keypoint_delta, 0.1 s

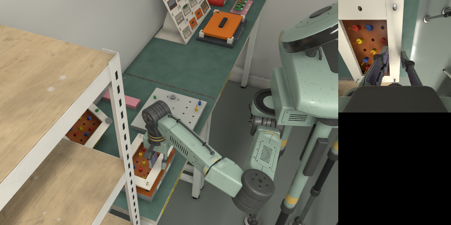R -42 1025 775, 0 100 0, 92 0 -40, 29. Base. Camera 1094, 0 71 71, 100 0 0

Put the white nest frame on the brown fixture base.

R500501500491499504510499496 B500500500
